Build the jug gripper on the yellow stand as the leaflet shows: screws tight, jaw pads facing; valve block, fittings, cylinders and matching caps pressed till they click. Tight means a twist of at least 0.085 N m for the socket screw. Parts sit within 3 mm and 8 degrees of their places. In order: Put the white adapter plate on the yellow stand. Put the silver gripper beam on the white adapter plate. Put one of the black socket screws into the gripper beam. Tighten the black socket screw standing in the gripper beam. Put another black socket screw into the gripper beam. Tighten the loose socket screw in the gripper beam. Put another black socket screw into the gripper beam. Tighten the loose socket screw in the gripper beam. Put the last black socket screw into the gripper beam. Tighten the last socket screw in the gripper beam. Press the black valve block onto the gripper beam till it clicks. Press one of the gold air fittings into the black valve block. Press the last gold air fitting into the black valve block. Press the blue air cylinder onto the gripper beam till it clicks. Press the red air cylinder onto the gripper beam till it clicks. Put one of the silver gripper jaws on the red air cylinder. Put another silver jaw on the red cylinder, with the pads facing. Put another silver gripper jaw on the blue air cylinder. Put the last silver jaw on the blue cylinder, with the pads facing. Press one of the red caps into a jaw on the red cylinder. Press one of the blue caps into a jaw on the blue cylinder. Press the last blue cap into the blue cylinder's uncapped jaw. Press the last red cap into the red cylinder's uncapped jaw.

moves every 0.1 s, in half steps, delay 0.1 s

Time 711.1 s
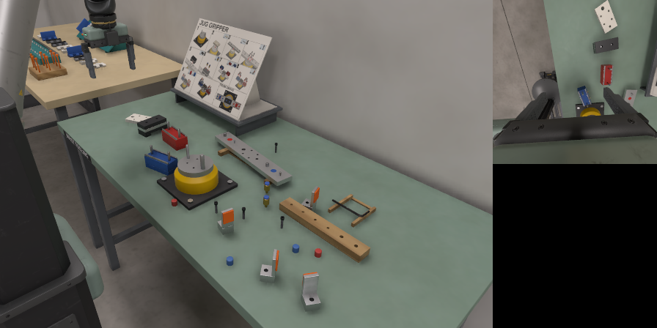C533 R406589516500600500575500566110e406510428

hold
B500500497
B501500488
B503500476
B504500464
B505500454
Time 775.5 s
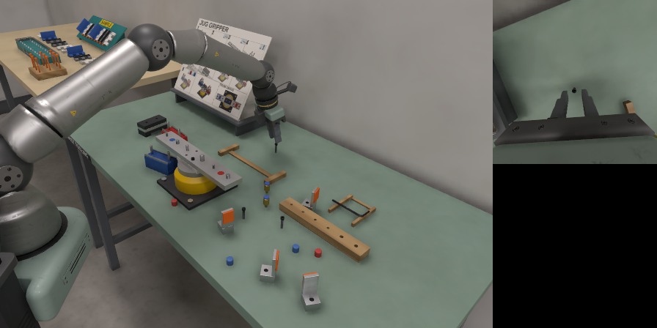C533 R527644518523597511544500410026e450554456

R506526503
R504516501
hold
R500504500
R500500500500500498474
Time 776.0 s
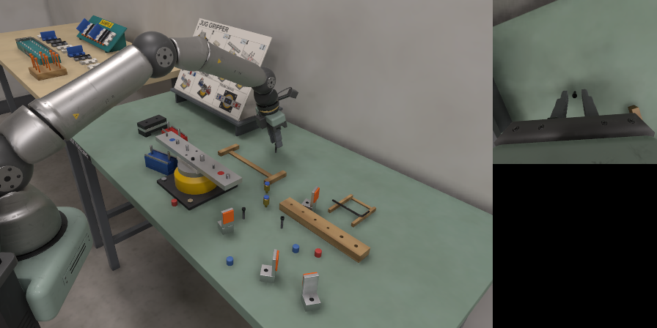C533 R528649519523597511544500410026e452558457

hold
hold
hold
hold
hold
R482478488
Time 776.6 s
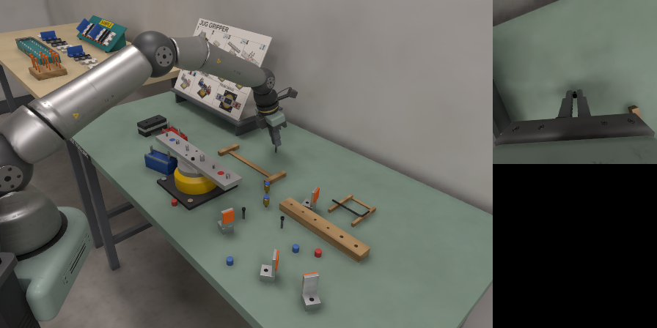C533 R528649519524597511544499410008e451558457

R462456473
R438440458e461400467
R422444448e450392458
R413444441e438396458
R411448440
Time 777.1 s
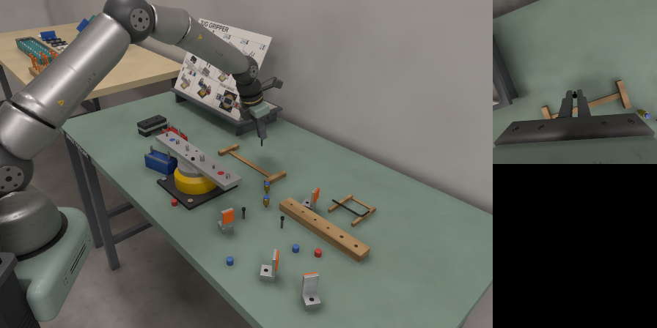C533 R511635507524596512544500410008e439532449

R409454438498502502500
R408456436
R406460436
R406462436
R406468436
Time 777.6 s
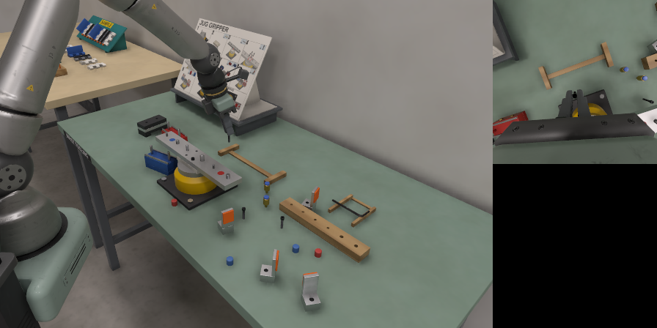C533 R486623490524596511544500410008e420511434

R409476438498500500500
R426488450
R446496463
R473500481
R491500495
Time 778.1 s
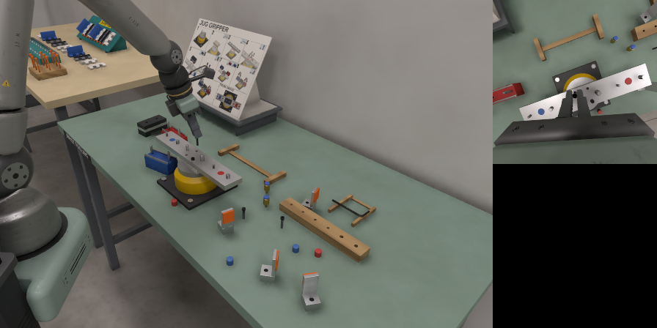C533 R468620478524596511544499410008e408503423

hold
R500500500
R500502500
R502512500
R502522500
R502522502
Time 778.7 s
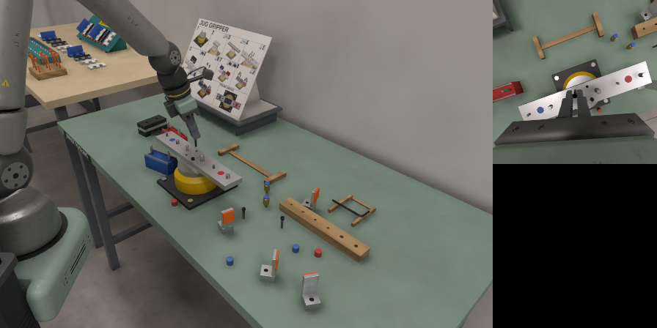C533 R469622478524597510544499410008e409504424

R500518500
R500518500
R500520500
R500520500
R500520500
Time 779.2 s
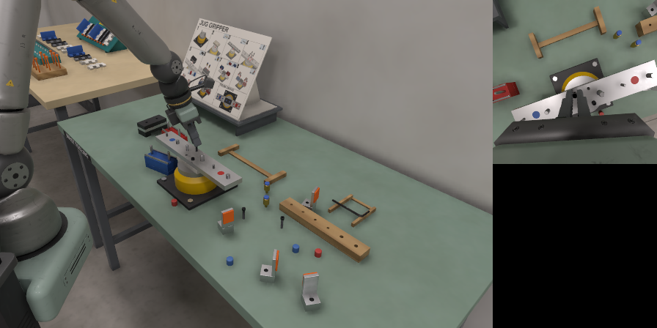C533 R469627478524597511544499410008e410505427

R500518500
R500514500
R500508500
hold
hold
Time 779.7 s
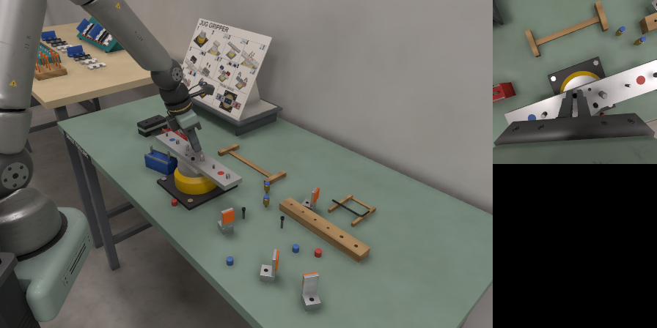C533 R469631478524597510544499410008e412506429

R500504500500500500510
hold
hold
hold
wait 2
R500476500496484501500
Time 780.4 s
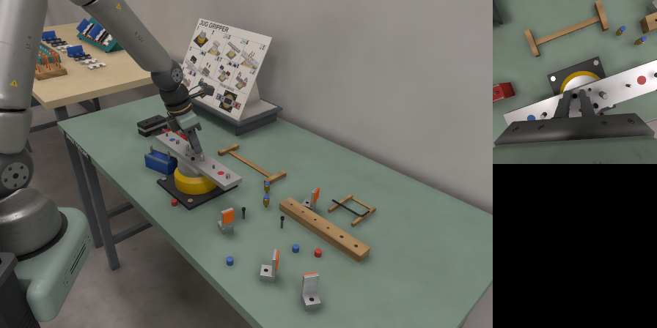C533 R469631478524597510544499410018e412507430

R500456500490466499500
R500452500486442498500
R500462502480422499500
R500470500478412499500
R500476500478408499500
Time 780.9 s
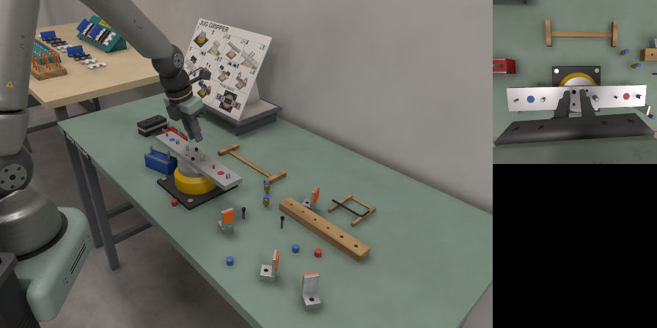C533 R469621478520598509581488443018e412504421

R500482500480406499500
R500488498482404500500
R498492498482404502500
R500494500484404502500
R500496500484404502500
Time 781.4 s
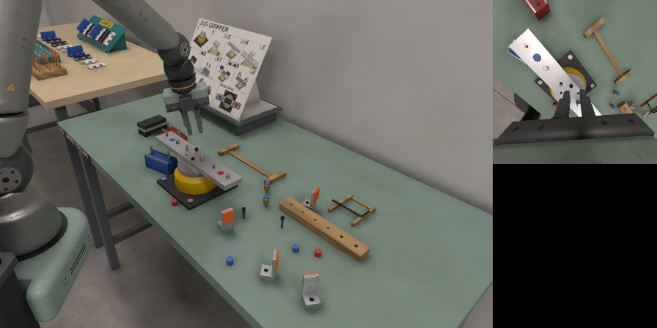C533 R468617478513599506594486531018e416504418

R500500500486404502500
R498504500488404502500
R500506500488404504500e531508492
R500510500490404503500
R500516500493404505500
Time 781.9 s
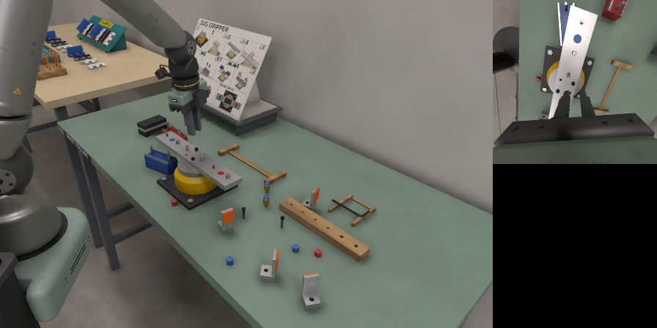C533 R468617478506600502531496595018e424506416

R498522500493406505500
R500528500495412505500
R500528500497430505500
R500524500499452504500
R500514500498476502500
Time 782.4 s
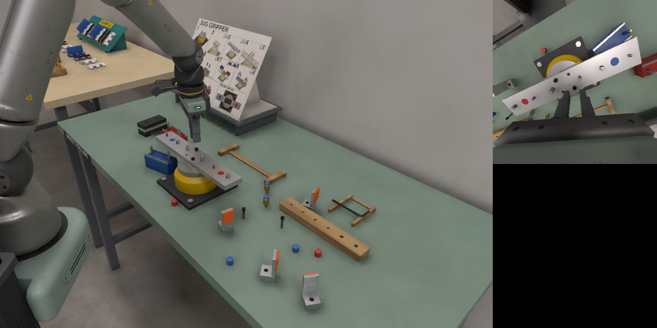C533 R468624478501600500456500590018e433510416

R500504500500494500500
hold
R500500500500500500500
R500502500
R500512500
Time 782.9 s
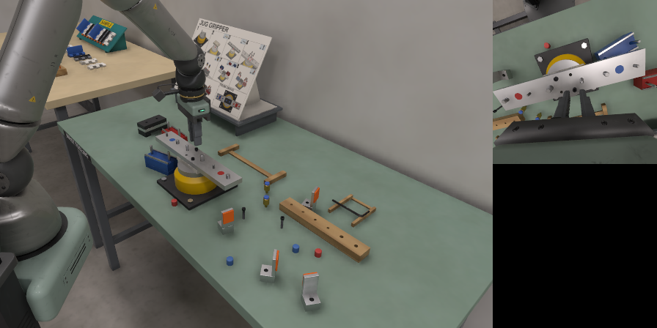C533 R468625478500600500450500586018e433510416

R500522498
R500526498
R500522498500500500482
R500514500
hold
